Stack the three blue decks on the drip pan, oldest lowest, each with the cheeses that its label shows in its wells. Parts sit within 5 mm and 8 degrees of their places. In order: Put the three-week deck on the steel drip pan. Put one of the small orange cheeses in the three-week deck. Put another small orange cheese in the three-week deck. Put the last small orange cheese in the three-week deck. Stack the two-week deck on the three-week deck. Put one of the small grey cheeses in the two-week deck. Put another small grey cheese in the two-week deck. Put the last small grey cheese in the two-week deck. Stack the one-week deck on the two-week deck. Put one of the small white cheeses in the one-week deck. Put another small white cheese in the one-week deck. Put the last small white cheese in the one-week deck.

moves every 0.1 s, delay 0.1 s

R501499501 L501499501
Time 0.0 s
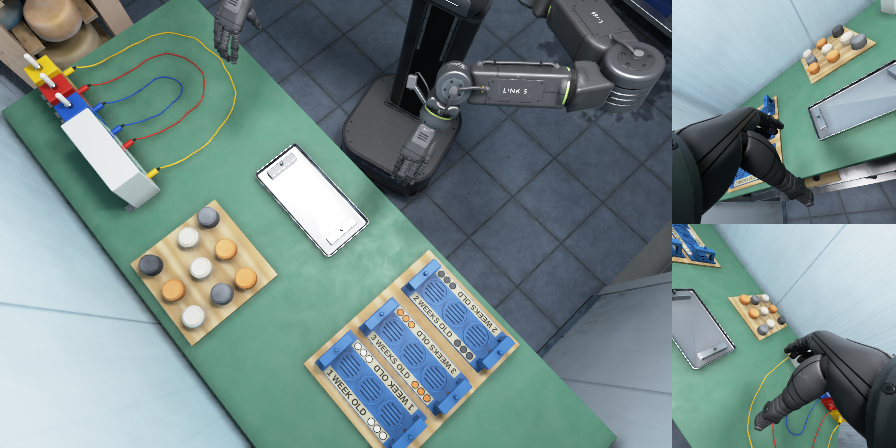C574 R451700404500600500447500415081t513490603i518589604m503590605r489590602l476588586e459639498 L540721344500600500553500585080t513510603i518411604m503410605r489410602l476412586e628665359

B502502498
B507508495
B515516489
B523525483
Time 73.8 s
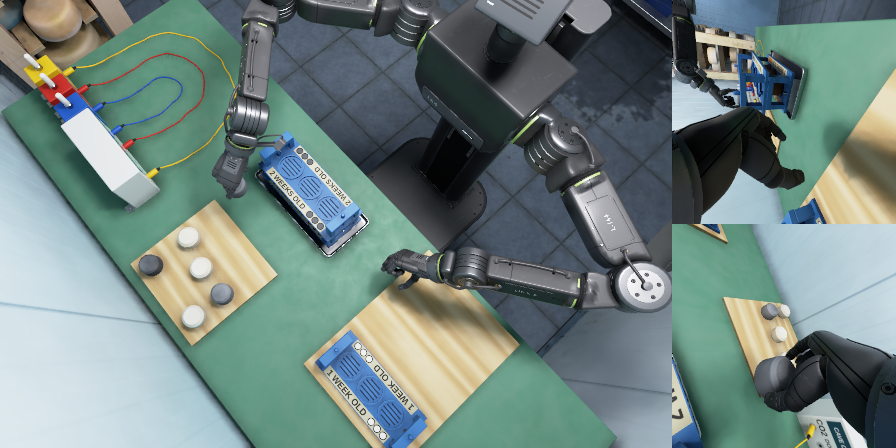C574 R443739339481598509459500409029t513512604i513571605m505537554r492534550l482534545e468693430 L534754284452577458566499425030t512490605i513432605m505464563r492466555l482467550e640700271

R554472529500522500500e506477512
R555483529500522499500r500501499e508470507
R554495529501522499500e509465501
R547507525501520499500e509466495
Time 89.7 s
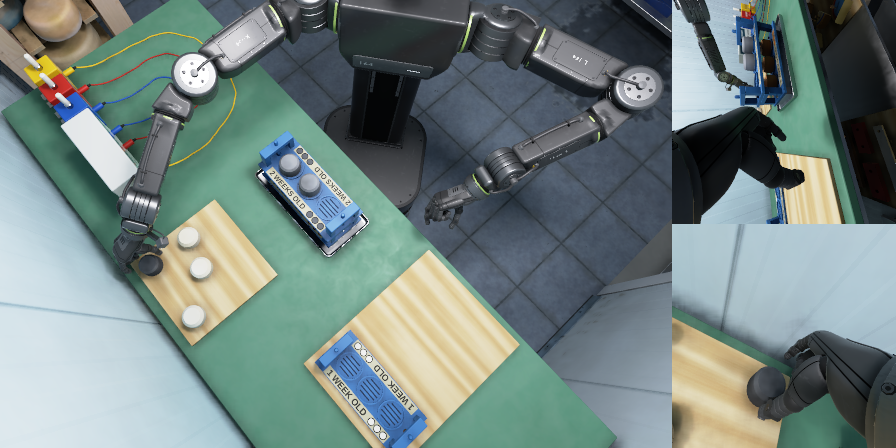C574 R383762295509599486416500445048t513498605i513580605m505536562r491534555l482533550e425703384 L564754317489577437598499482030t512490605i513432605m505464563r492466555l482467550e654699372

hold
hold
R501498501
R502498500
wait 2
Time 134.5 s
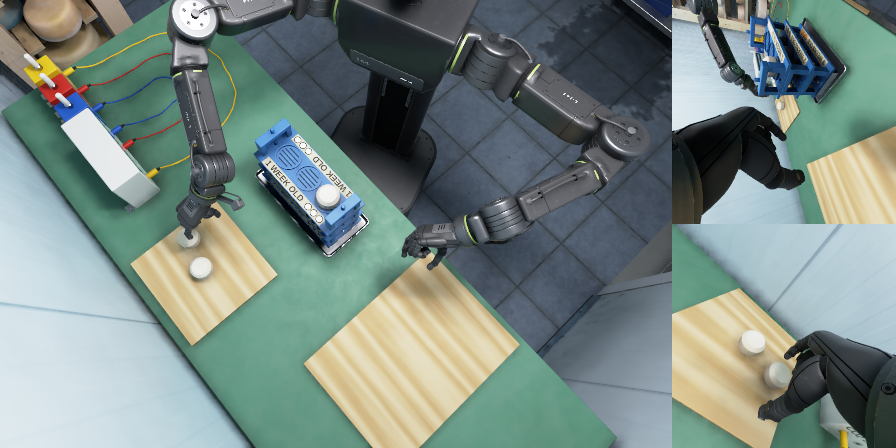C574 R419752314501600501424501435048t512498604i513580606m505537562r491534555l482533550e427685402 L544727289471576442589499455030t513490604i513432606m505463562r492466556l482468550e639695341

R470522495
R483517497
R493510499
R498504500
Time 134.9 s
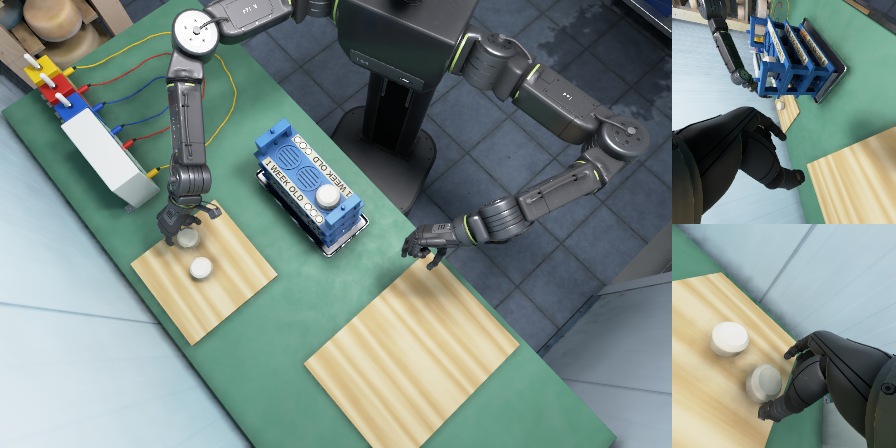C574 R406761313500600500424501435048t512498604i513580606m505537562r491534555l482533550e427692400 L544727289471576442589499455030t513490604i513432606m505463562r492466556l482468550e639695341

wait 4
R501499501
hold
R501499501
hold
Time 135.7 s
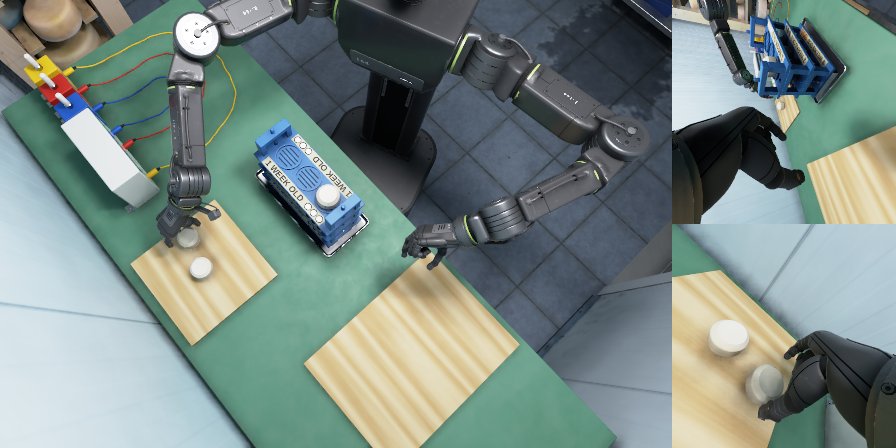C574 R406762312500600500424500435048t512498604i513580606m505537562r491534555l482533550e427693400 L544727289471576442589499455030t513490604i513432606m505463562r492466556l482468550e639695341

hold
R501503501t500505500i499496500
R501507501
R500514501t500505500i500496500
R500518501500499500500t500504500i500496500
R500518501t500504500
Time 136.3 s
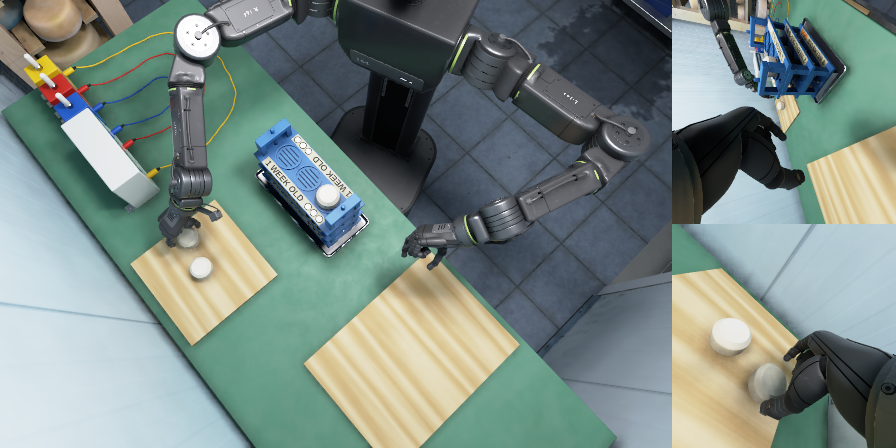C574 R406764312500600500424500435041t512503604i512576606m505537562r491534555l482533550e427694400 L544727289471576442589499455030t513490604i513432606m505463562r492466556l482468550e639695341

R500515501t500504500i500496500e501513497
R500509501500500500500t500504500i500496500e501510498
Rt500503500i500496500e501506499
Rt500503500i500496500
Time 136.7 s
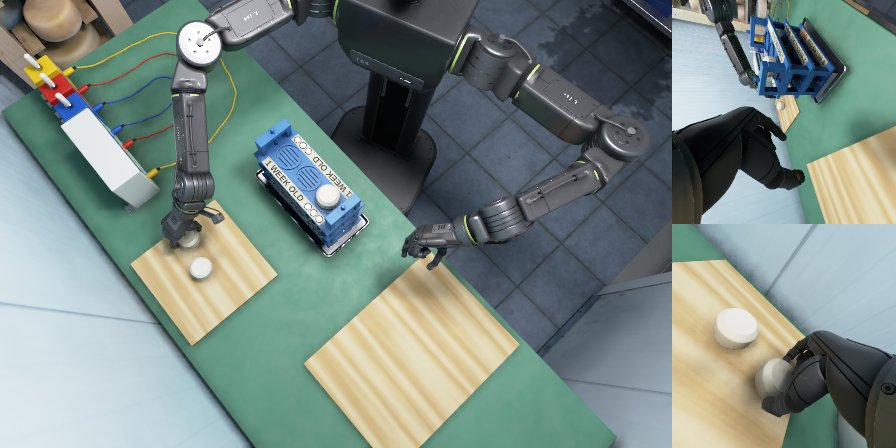C574 R406769312500600500425500434035t512507604i513572606m505537562r491534555l482533550e427698399 L544727289471576442589499455030t513490604i513432606m505463562r492466556l482468550e639696341

Rt500502500i500498500
Rt501506500i501493500m500500498r500500498l501500498
Rm500500497
Rt501508500i501492500r500500497
Rm500500497l501500498
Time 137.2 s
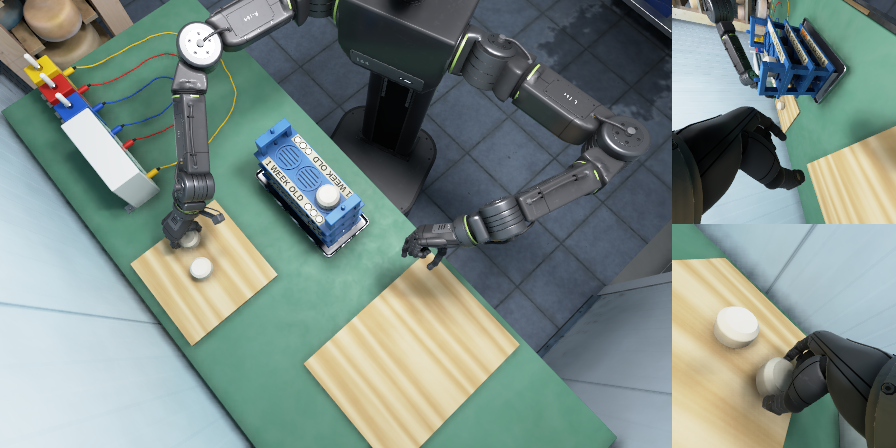C574 R406770312500600500425500434033t513508605i513570606m505537560r491534554l482533548e427698399 L544727289471576442589499455030t513490604i513432606m505463562r492466556l482468550e639696341

R500496501i500493499m500500497r500500498
R500491501r500500498l500500498
R504482503
R510472505m500500498r500500498l500500498
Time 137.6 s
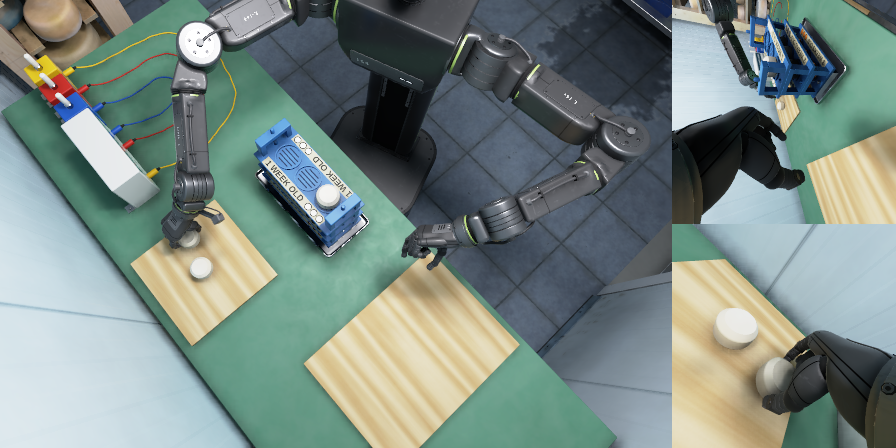C574 R406768312500600500425500434033t513508605i513570605m505537557r491534551l482533546e427698399 L544727289471576442589499455030t513490604i513432606m505463562r492466556l482468550e639696341

R522464510500499500500
R535459515500498500500
R545459519
R551459521500498500500t500508499m500501499r500501499l500501499
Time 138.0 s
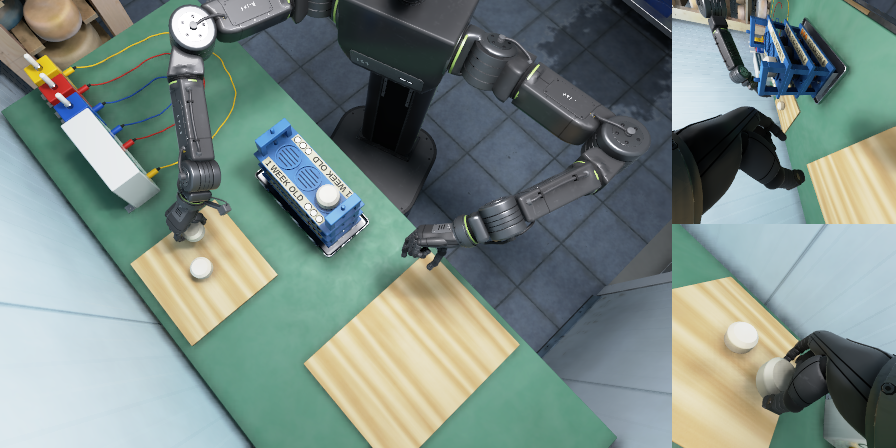C574 R414757315500600500426500433033t513508605i513570605m505537555r492533550l482533545e426692403 L544727289471576442589499455030t513490604i513432606m505463562r492466556l482468550e639696341

R553460521501497500500e500472512
R554460522501497499500e503472508
R554461522501497499500e505473506
R554461522r500501499l500501500e507473505
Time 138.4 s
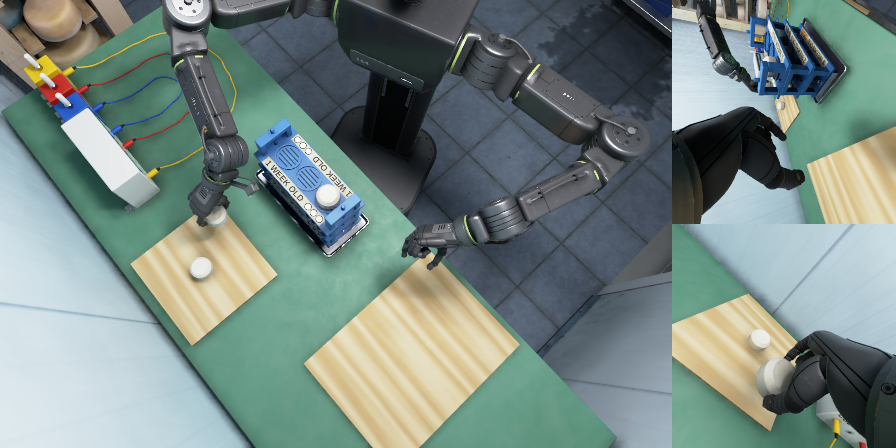C574 R431744321500600500428500431033t513509604i512570605m505538554r492534549l482534544e425683408 L544727289471576442589499455030t513490604i513432606m505463562r492466556l482468550e639695341

R555462522501497500500e513466502
R556463522501497500500e519458501
R558466523501497500500e524456499
R559472525501497499500e528456498
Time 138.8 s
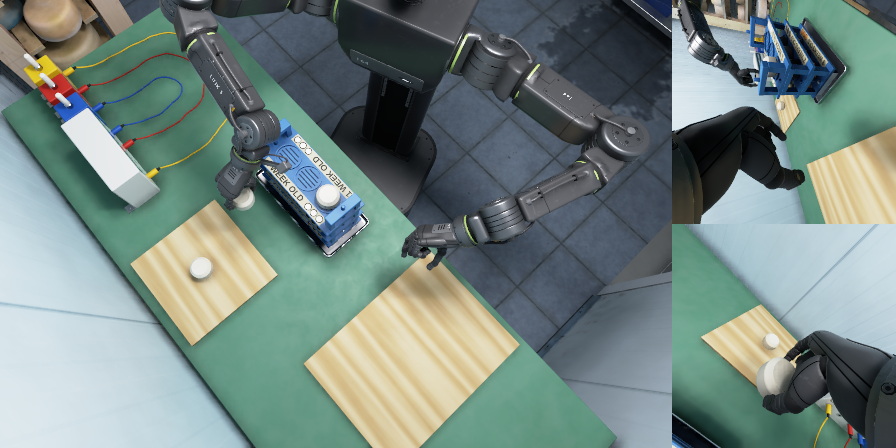C574 R449732327500600500430500429033t513509604i512570605m505538554r492535548l482535544e428672409 L544727289471576442589499455030t513490604i513432606m505463562r492466556l482468550e639695341

R561478525500497499500e532458497
R562484526500497499500e538457495
R560492525501497500500e537465492
R556500523e533476488
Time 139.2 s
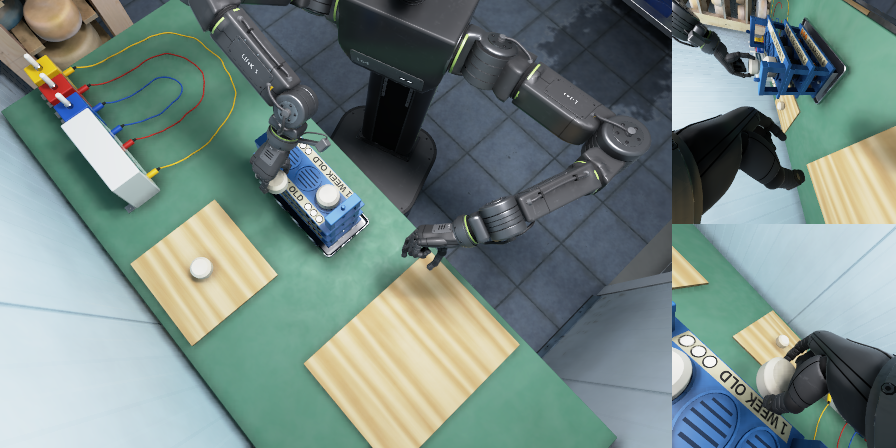C574 R469725335500600499432499427033t513509604i512570605m505538554r492535548l482535544e438658409 L544727289471576442589499455030t513490604i513432606m505463562r492466556l482468550e639695341

R544509519501498499500e525489485
R529517513
R515520508500499499500
R506520504
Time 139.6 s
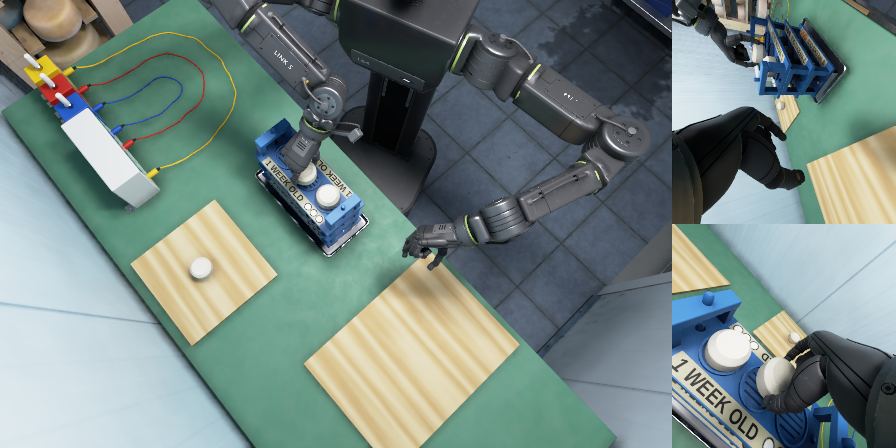C574 R483728340500600500434500425033t513509604i512570605m505538554r492535548l482535544e447651404 L544727289471576442589499455030t513490604i513432606m505463562r492466556l482468550e639695341

R502515502
hold
hold
hold
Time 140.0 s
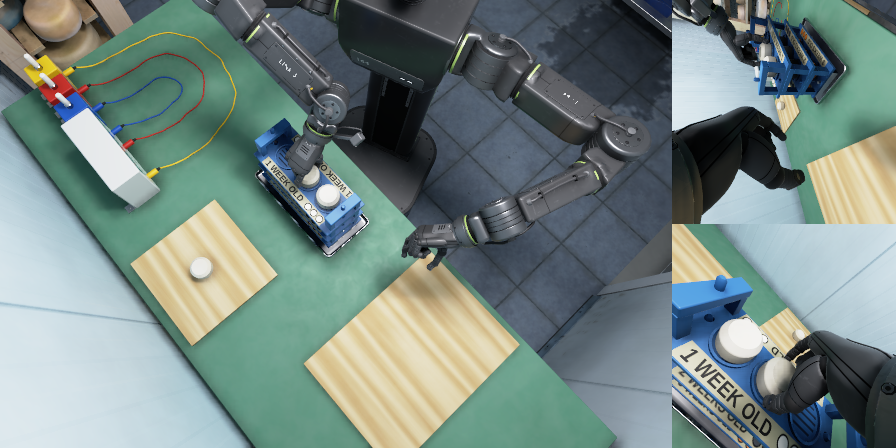C574 R484733340500600500434500425033t512509604i512570605m505538554r492535548l482535544e448653401 L544727289471576442589499455030t513490604i513432606m505463562r492466556l482468550e639695341

Rt500505500i501494500
R499498501t500502500i500498500
R499494501t500499500i500501500
R499488501t500499500i500501500
R495478498500499501500t500498500i500502500
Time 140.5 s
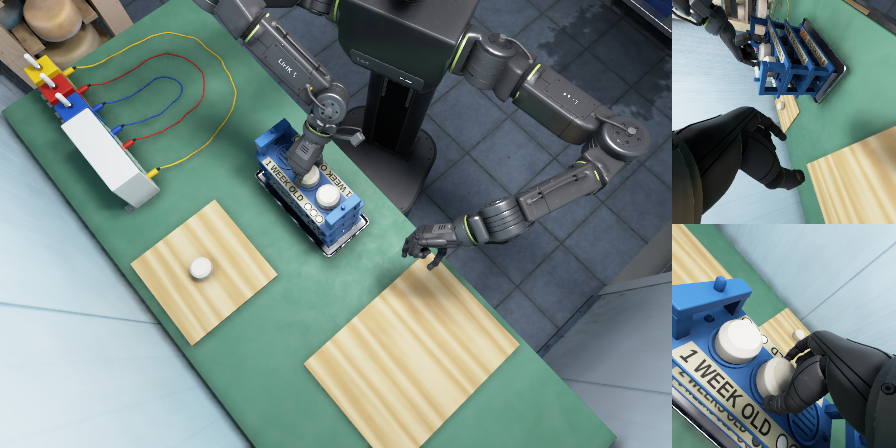C574 R484732340500600500434500425034t512508604i513571605m505538554r492535548l482535544e448653401 L544727289471576442589499455030t513490604i513432606m505463562r492466556l482468550e639695341

R489471494500496502500t500497500i500502500
R477476484501492504500t500494500i500505500m500500501r500500501l500500501
R465487475502488506500t500492500i500508500m500499504r500498503l501498502e487506508
R455503468503485508500m500499506r500499505l500499502e485514501
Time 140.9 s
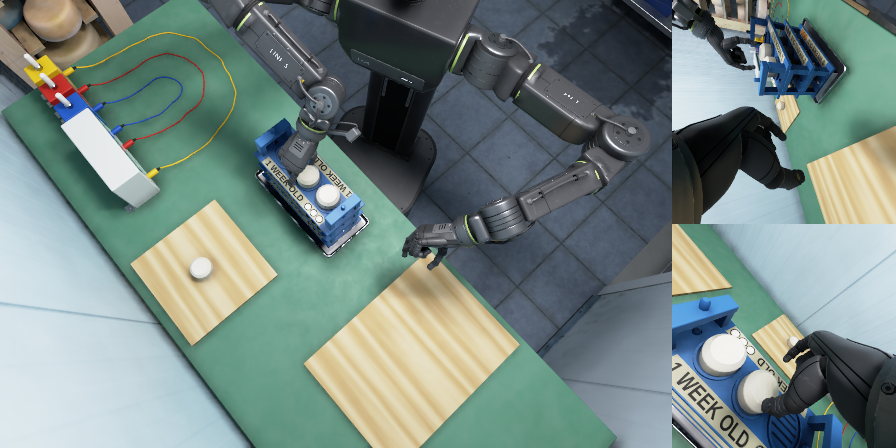C574 R481725338498600501437499423039t512505604i512574605m505538554r492535548l482535544e446652405 L544727289471576442589499455030t513490604i513432606m505463562r492466556l482468550e639695341

R449515465503484509500m500499506e484520496
R448525464502483509500m500500504r500500503l501499502e479530491
R448529464502483510500l501499503e477537488
R449532464502483510500m500500501r500500502e479540487
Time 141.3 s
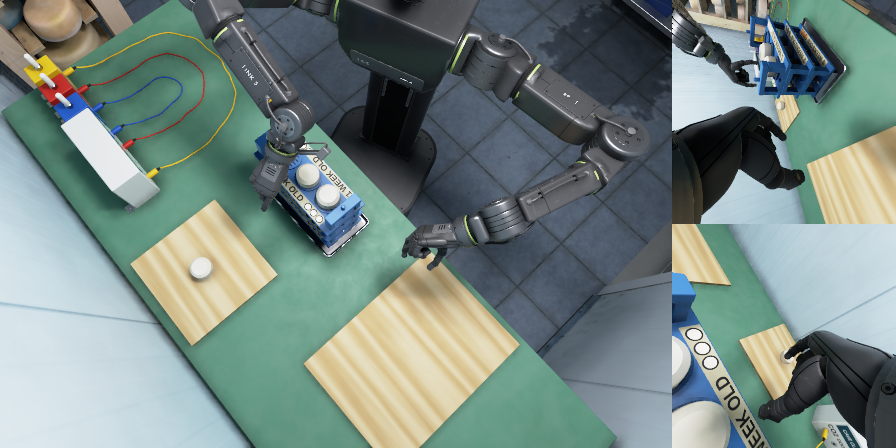C574 R464729325488599504453498412048t512498604i512580605m505537561r492534553l482533547e441658405 L544727289471576442589499455030t513490604i513432606m505463562r492466556l482468550e639696341

R449534464502483510500m500500501e480544487
R449534465502483509500l500500501
R449534465501483509500l500500501
R449534465501483509500e492542486
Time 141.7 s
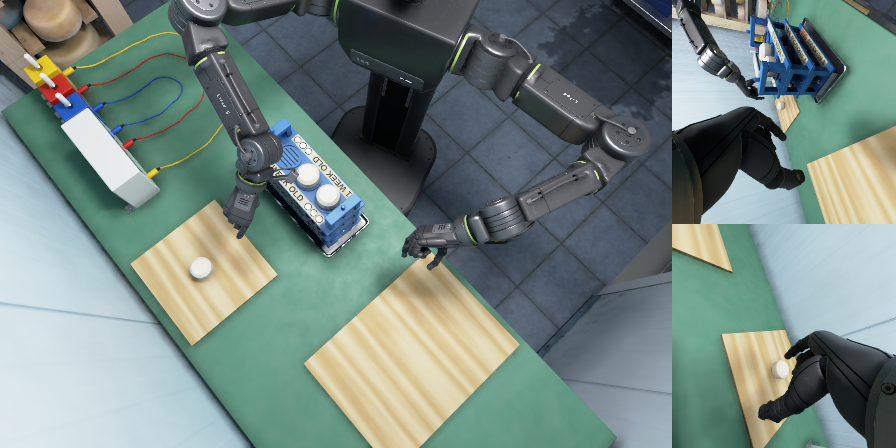C574 R446739313477597504472497404048t512498604i512580605m505537562r492534555l482532549e434671401 L544727289471576442589499455030t513490604i513432606m505463562r492466556l482468550e639695341

R449534465501483509500e496543484
R449534465502483509500
R450533466502483509500
R456531469501485509500
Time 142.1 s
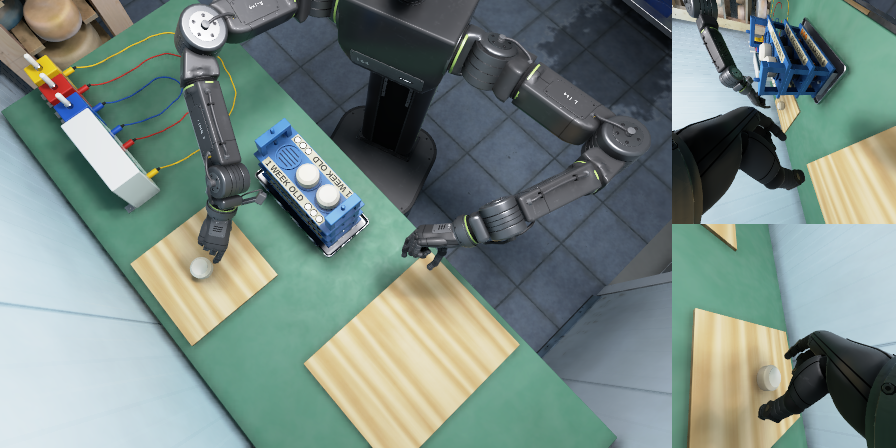C574 R429751302468595502491499400048t512498604i512580605m505537562r492534555l482532550e432684396 L544727289471576442589499455030t513490604i513432606m505463562r492466556l482468550e639696341

R464529474500487508500
R475524483500491506500
R485519490
R493512496
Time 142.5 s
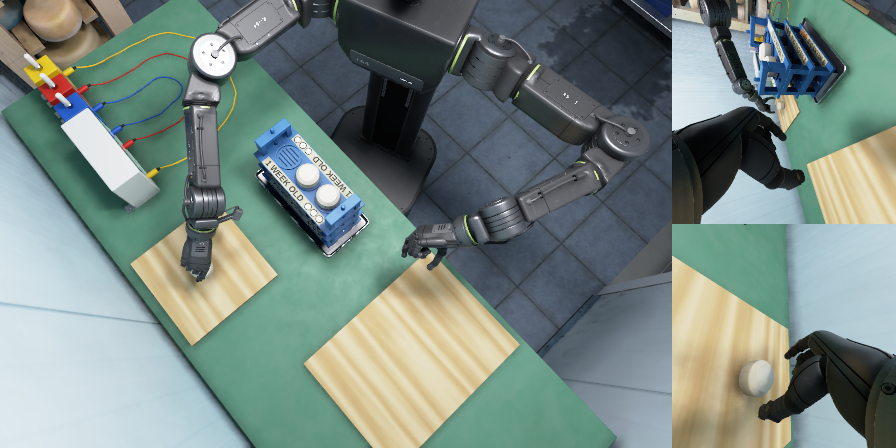C574 R417760294460592499504501400048t512498604i512580605m505537562r492534555l482532550e435696389 L544727289471576442589499455030t513490604i513432606m505463562r492466556l482468550e639696341

hold
hold
hold
hold
R501503501t500506500i500494500
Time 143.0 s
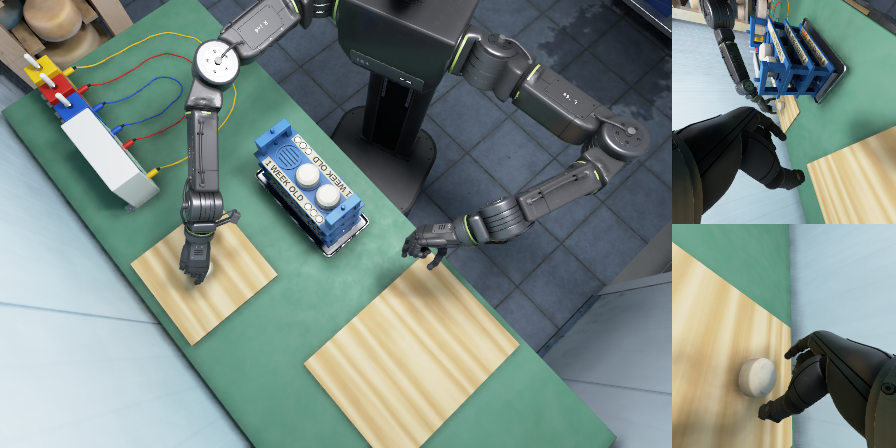C574 R416762293459591498505500400048t512498604i512580605m505537562r492534555l482532550e436699388 L544727289471576442589499455030t513490604i513432606m505463562r492466556l482468550e639696341

R501507501500499500500
R502514502i500494500
R502519502t500505500i500494500
R501519502t500505500i500494500
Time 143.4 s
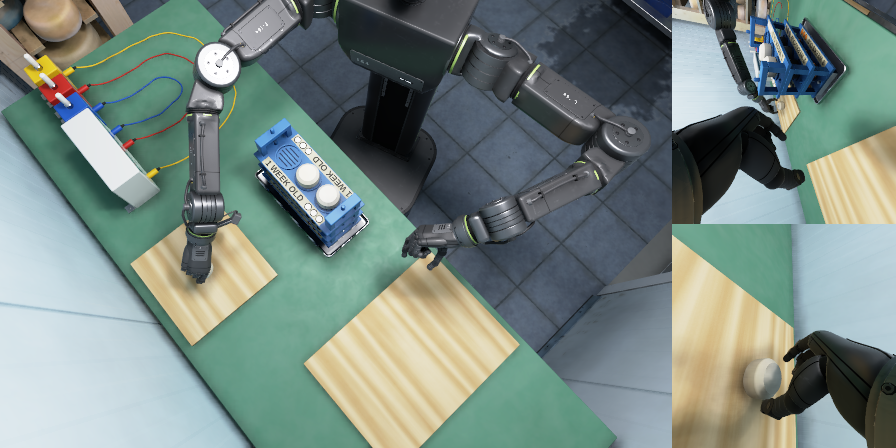C574 R416765292459591498506500400039t512504604i513574605m505537562r492534555l482532550e437700388 L544727289471576442589499455030t513490604i513432606m505463562r492466556l482468550e639696341

R500515502499500500500i500494500
R500508501t500504500i500495500
Rt501502500i501497500
R500502502t501507500i501493500m500500498r500500498l500501499
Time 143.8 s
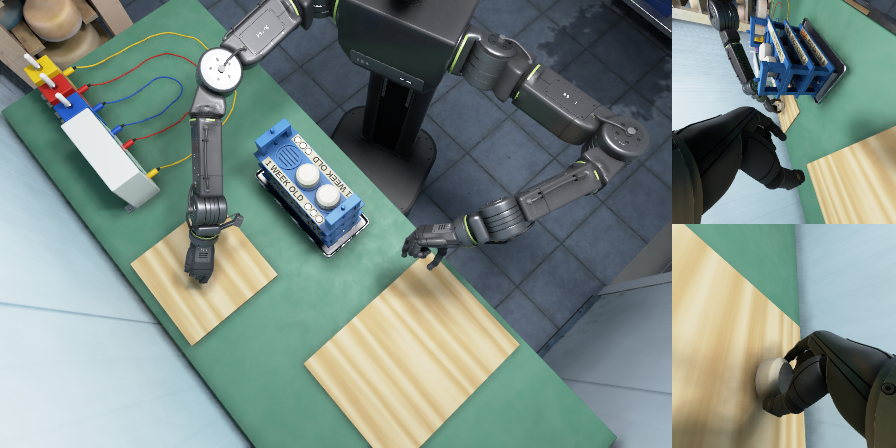C574 R416769292459591497506500400034t512507604i512570605m505537562r492534555l482532550e437703387 L544727289471576442589499455030t513490604i513432606m505463562r492466556l482468550e639696341

Ri501493500m500500497l501500498
Rt501509500i500491500r500500497
Rm500500497l501500498
Rm500500497r500500498l500500498
Rt502508500r500500498l500500498
R500498502e502497497
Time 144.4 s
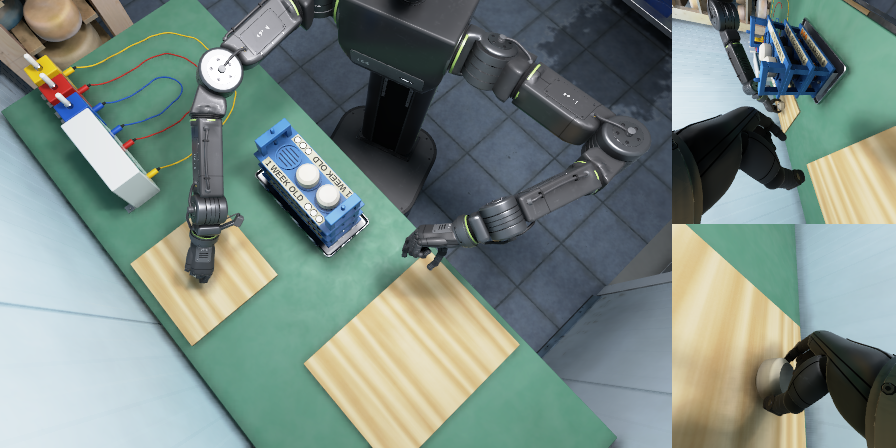C574 R417770292459591497506499400033t512508604i512569606m505537558r492534552l483533547e437703387 L544727289471576442589499455030t513490604i513432606m505463562r492466556l482468550e639696341

R500493502m500500497r500500498l500501498
R500482502
R501468503
R506456508500502500500
